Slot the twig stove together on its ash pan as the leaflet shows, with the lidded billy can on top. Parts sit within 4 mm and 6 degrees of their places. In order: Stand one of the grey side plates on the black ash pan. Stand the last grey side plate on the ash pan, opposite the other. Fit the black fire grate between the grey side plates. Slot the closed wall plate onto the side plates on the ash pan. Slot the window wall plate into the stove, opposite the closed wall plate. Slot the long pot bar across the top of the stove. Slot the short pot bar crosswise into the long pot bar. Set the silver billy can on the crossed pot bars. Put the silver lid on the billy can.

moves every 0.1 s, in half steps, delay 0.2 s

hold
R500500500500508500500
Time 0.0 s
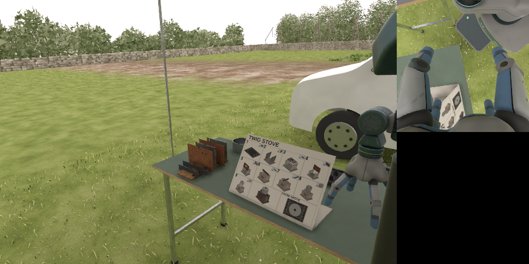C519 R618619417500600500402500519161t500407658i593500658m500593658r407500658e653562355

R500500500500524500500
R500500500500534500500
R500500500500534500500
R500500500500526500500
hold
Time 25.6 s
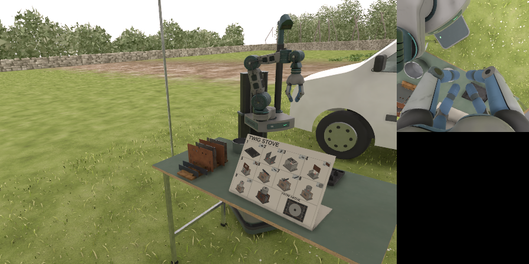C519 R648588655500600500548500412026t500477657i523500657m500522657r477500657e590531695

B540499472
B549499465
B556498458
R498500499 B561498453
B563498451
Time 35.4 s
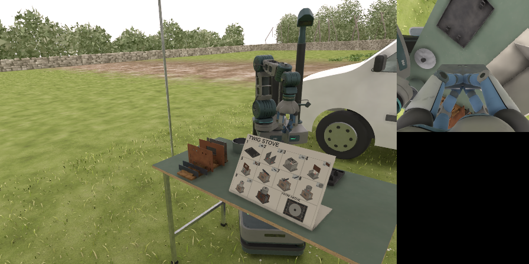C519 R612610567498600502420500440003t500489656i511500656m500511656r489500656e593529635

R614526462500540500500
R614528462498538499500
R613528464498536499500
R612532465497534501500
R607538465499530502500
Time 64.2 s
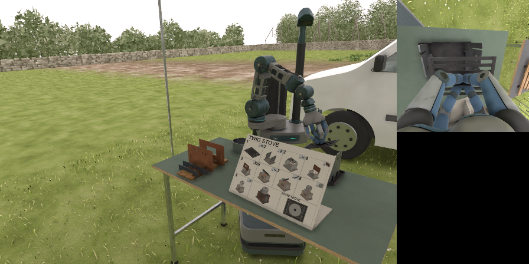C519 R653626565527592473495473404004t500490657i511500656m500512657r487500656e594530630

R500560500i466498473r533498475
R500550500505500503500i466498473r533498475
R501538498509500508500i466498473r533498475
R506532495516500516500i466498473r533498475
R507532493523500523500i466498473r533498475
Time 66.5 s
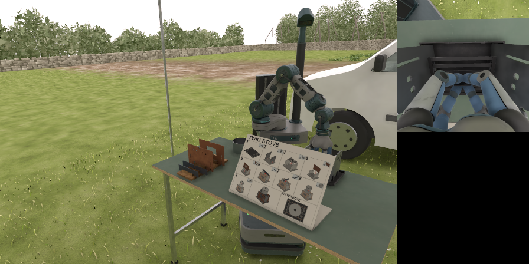C519 R654656563501600499498499400007t500488657i512500657m500514657r486500657e618542603

R500462500t500489500i511500500m500510500r489500500
R497444501t500494501i507500501m500505501r495500501
R494432501i502500501r500500501
R481414504t500501500m500499500
R464402507t500501500i499500500
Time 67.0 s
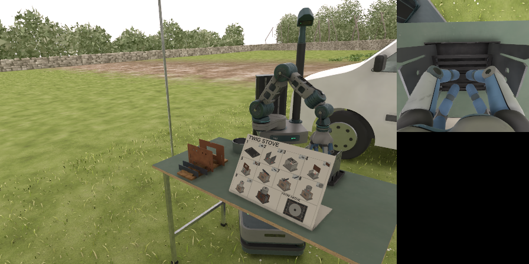C519 R654649563501600499498499400029t500476657i524500657m500524657r475500657e616539606

R436406512
R413420517
R393438521
R383456521
R380472522
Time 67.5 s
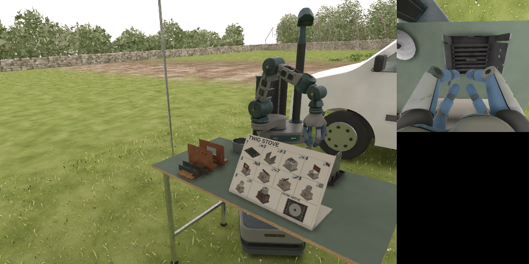C519 R642625565501600499498499400028t500477657i523500658m500523657r477500658e601531619

R376482524
R376490524501498503500
R376496524
R376502524
R376508524
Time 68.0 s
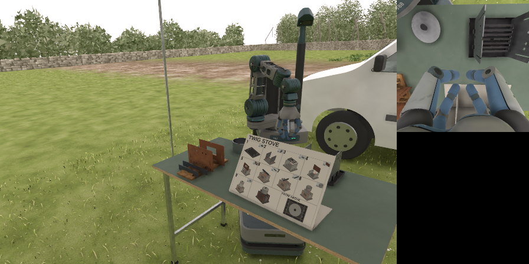C519 R610618572501600499499499400028t500477657i523500657m500523657r477500658e587529637

R376510524
R378512522
R378514522
R378516522e473506503
R378516522e468508497
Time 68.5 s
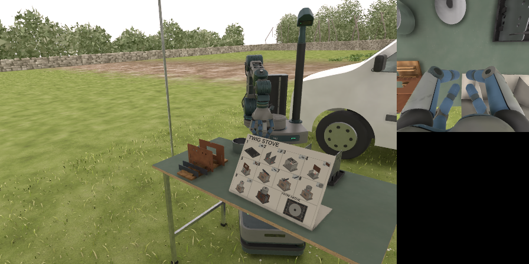C519 R577620578501600499499499400028t500477657i523500657m500523657r477500658e581529646

R378516525501500503500e467510492
R378516522
R378516522
R378516522
R378516522
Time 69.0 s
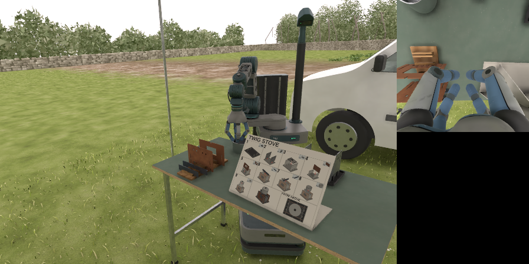C519 R545624584501600500500500400028t500477657i523500657m500523657r477500658e573531645

R379516520
R380516522
R389514520
R403512518501498503500
R429508511
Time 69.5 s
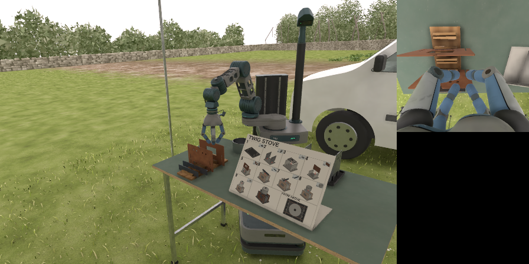C519 R512628591501600500500500400028t500477657i523500657m500523657r477500658e558537639

R452506506
R477502501
hold
hold
hold
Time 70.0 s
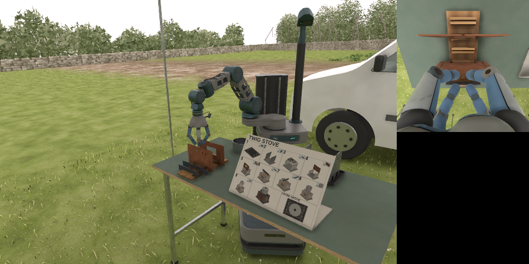C519 R495630594500600500501500400028t500477657i523500657m500523657r477500658e549542637

hold
hold
hold
R501516498e493510503
R502534497
R501544498
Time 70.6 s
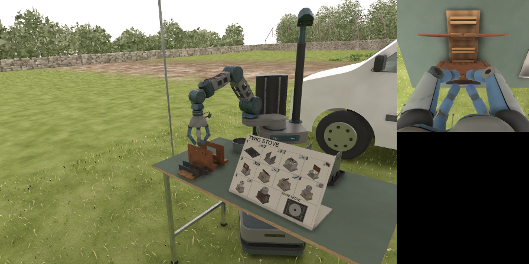C519 R495630594500600500500500400028t500477657i523500657m500523657r477500658e549542637

R501544498t500505500i495500500m500495500r505500500
R500536500
R500528500t500505500i495500500m500495500r506500500
R500514500t500505500i495500500m500495500r506500500
Rt500505500i495500500m500495500r506500500
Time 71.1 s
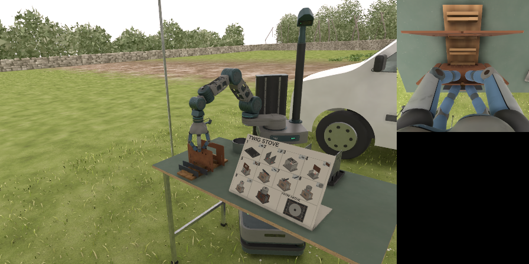C519 R495640594500600500501500400021t500481658i520500658m500520657r480500658e546545635

Rt500505500i495500500m500495500r506500500
Rt500505500i495500500m500495500r506500500
Rt500500499i499500500m500495500r501500499
Rt500509495i487500493m500487493r515500492
Rt500518489i474500483m500475483r527500482
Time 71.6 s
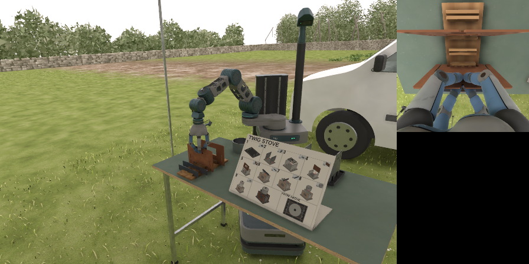C519 R495642594499600500500500400008t500487658i514500658m500514658r487500659e546546635

R500500500t500524484i465500473m500467474r536500473
R500496500i467500475
R500480500m500469476
R500460500t500522486r533500474
R503440499
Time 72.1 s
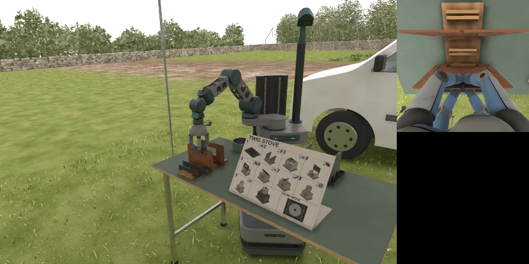C519 R495642594500600500500500400003t500489656i511500656m500511656r489500657e546546635

R508428498
R524410497
R542398495
R566402492
R587416490
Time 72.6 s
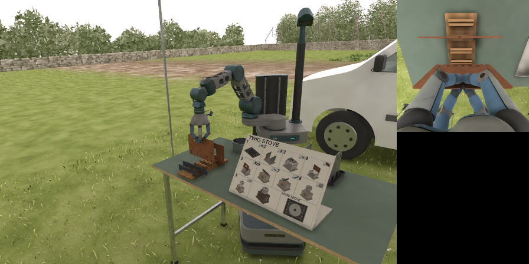C519 R498624593499600500500500400003t500489656i511500656m500511656r490500657e551541638

R604432487
R613444488
R618456487498500499500e556480539
R620466486
R621474487
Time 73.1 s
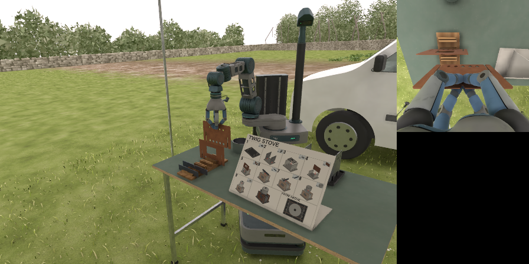C519 R523606590499600500500500400003t500489656i511500656m500511656r490500657e568531645

R624480486
R625486485
R624488486
R624492486
R625496485
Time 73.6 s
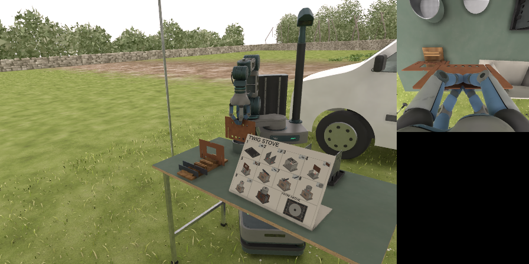C519 R555601587498600499500499400003t500489656i511500656m500511656r490500657e580529654

R625498485
R624500486
R626500487500500500500
R627500486
R625502485t500521487i468499476r533499475
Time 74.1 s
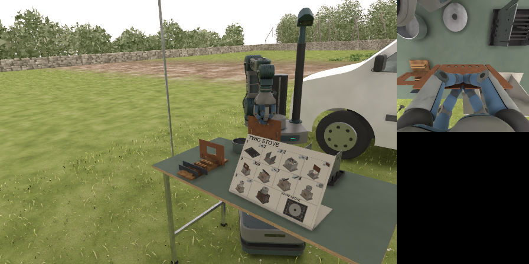C519 R587600583498600499500499400003t500489656i511500656m500511656r490500657e582529656

R624502486i468499476r533499475
R624502486i468499476r533499475
R624502486i468499476r533499475
R625504485i467499476r533499475
R624506486i467499476r533499475
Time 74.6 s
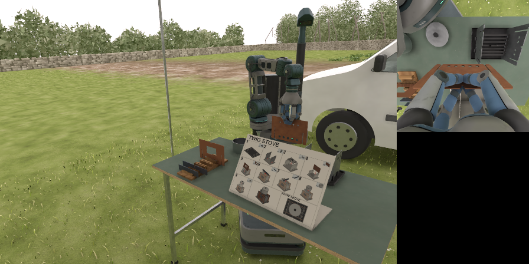C519 R620601579498600499500499400003t500489656i511500657m500511656r490500657e584529644

R624506486498500499500i467499476r533499475
R621506487i468498476r533498475
R611510487i468498475r533498474
R595512490i468498476r533498475
R568512494i468498476r533498475
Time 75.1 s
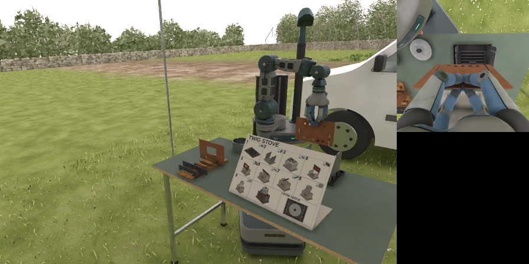C519 R652604575498600498500498400003t500489656i511500657m500511656r490500657e599529626

R542512495i468498476r533498475e528512478
R519508496i468498476r533498475
Ri467498475r533498475
Ri468498475r533498474
Ri468498475r533498474
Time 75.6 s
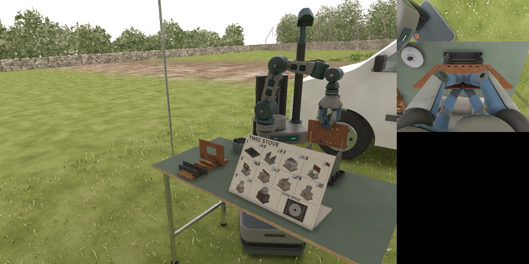C519 R665607574498600498500498400003t500489656i511500656m500511656r490500657e610531618

Ri468498476r533498475
Ri468498476r533498475
Ri468498476r533498475
Ri468498475m500469475r533498474
Ri468498475r533498474
Ri468498476r533498475
R499498502i468498476r533498475
R499506502i468498475m500469476r533498475
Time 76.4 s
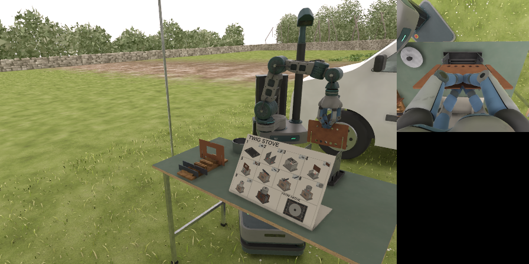C519 R665607573498600498500498400003t500489656i511500656m500511656r490500657e610530618

R500514500501500503500i468498475r533498475
R500522500i468498475r533498475
R500528500i468498475r533498475
R499538502i468497475r533497475
R499548502i468497475r533497475
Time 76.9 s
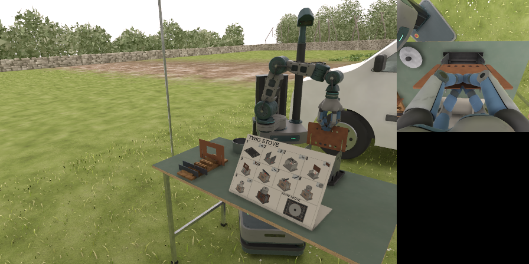C519 R665612573497600498500498400003t500489656i511500656m500511656r490500657e611531618

R500552500i468497475r533497475
R500548500i468497475r533497475
R499536502i468497475r533497475
R500526500i468497475r533497475
R500526500i468497475r533497475
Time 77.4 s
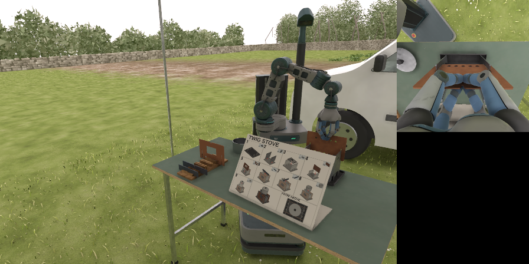C519 R665625574497600498500498400003t500489656i511500656m500511656r490500657e614532615

R500530500i468497475r533497475
R499538502i468497475r533497475
R499546502i468497475r533497475
R500544500i468497475r533497475
R500536500i467497475r533497475
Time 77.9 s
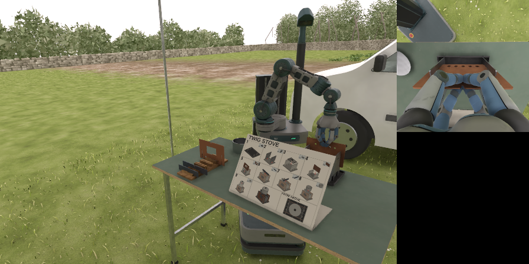C519 R665635574497600498500498400003t500489656i511500656m500511656r490500657e617534613

R499526502i467497475r533497475
R499516502i467497475r533497475
R500508500i467497475r533497475
Ri468497475r533497475
Ri468497475r533497475
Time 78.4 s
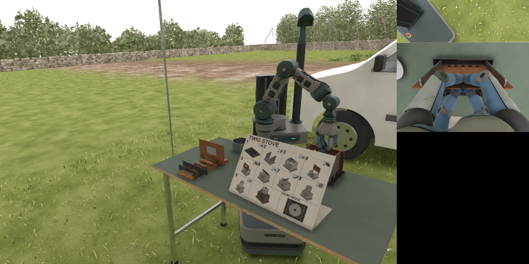C519 R665643573497600498500498400003t500489656i511500656m500511656r490500657e620536610

Ri467497475r533497475
R499504502t500516491i474497483m500476483r526497482
R499502502t500506497i491499495m500491495r509499495
Rt500499500i501500500m500501500r499500500
R498502499t500497500i503500500m500503500r497500500
R498498499t500495500i505500500m500504500r496500500
R500484500t500490500i510500500m500510500r489500499
R500466500t500489500i511500500m500511500r488500499
R499450502t500494500i506500500m500507500r493500500
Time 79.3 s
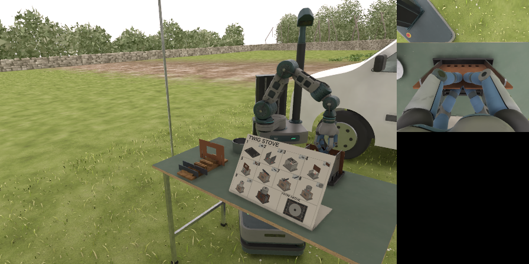C519 R665642573497600498500498400012t500484657i516500657m500515657r485500657e620536610

R496444499t500499501m500502501r498500501
R475448497
R449458496i499500500r501500500
R416468498
R395478497501500498500
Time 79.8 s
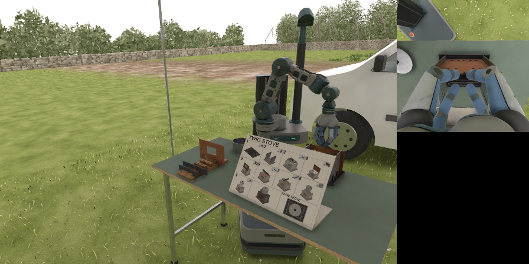C519 R662630573497600498500498400028t500477658i524500657m500523658r476500658e615533614

R383488497
R379494496
R379498499
R378500503
R377500505
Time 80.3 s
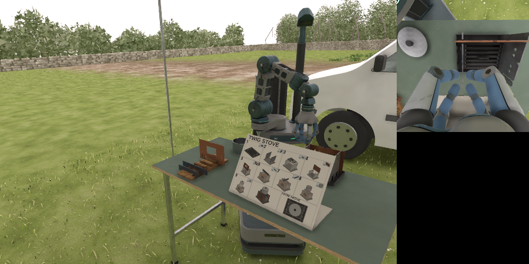C519 R633625572499600498500498400027t500477658i523500657m500523658r477500657e597530625

R378500508
R379500513
R379500516502500501500
R380500522
R381500524500500500500
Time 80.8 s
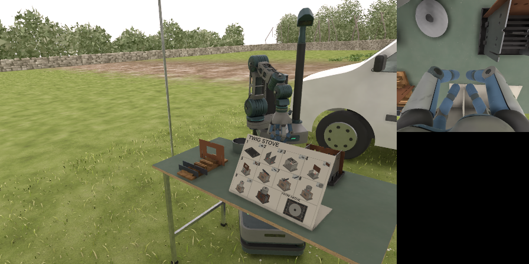C519 R600626575499600499500499400027t500477658i523500657m500523658r477500657e586529638

R383500531500500500500
R384500534e476502527
R386500538
R387500543
R388500546500500500500
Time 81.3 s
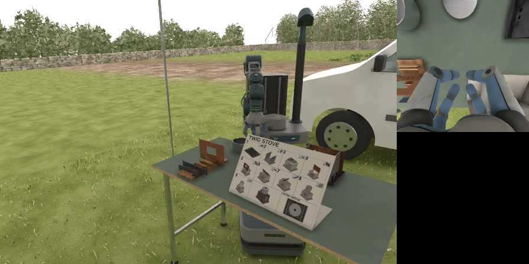C519 R569626583500600499500499400027t500477658i523500657m500523658r477500657e581529647

R388500549
R390500553
R394502555502500501500
R394504558
R397506557
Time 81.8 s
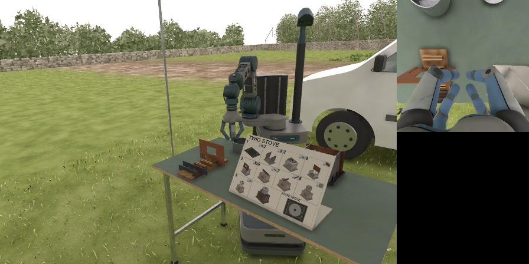C519 R540626596500600499501499400027t500477658i523500657m500523658r477500657e575529652

R405510553
R419514546
R444520532
R467520519
R488512506e486508503
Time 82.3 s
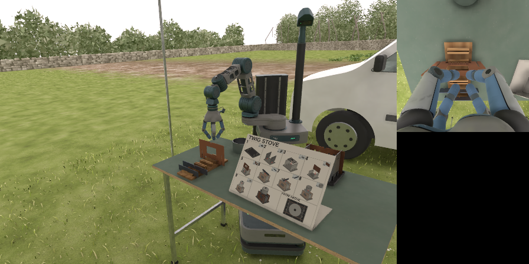C519 R515628610501600500501500400027t500477658i523500657m500523658r477500657e565532653

R496504502
R502500501500500500500
R501500498
hold
hold
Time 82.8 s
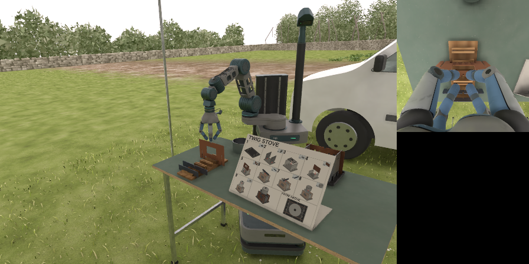C519 R512631612500600500501500400027t500477658i523500657m500523658r477500657e562533653

hold
hold
R502516501
R503534499
R503542499
R500540500t500505500i496500501m500494500r504500501
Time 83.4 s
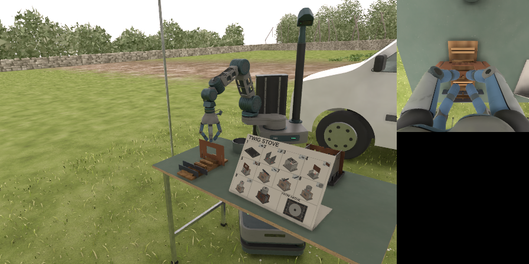C519 R512633612500600500501500400027t500477658i523500657m500523658r477500657e561534653

R500534500r504500501
R500526500t500506500i496500500m500494500r505500500
R502516501t500506500i494500500m500494500r506500500
Rt500506500i494500500m500494500r506500500
Rt500506500i495500500m500494500r506500500
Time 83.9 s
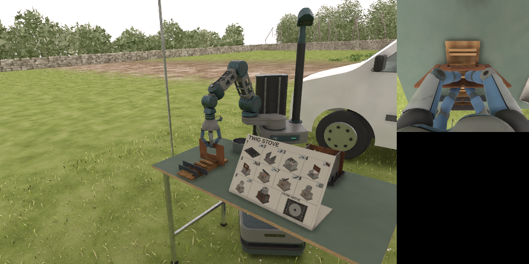C519 R513642612500600500501500400015t500483658i519500658m500517658r481500658e558536650

Rt500501500i494500500m500499500r506500500
Rt500502499i498500499m500497499r502500499
Rt500511494i486500492m500483491r515500491
Rt500520488i474500482m500471481r527500481
Rt500525483i466500474m500463472r535500473
R498494499t500524484i467500475m500465473r534500475
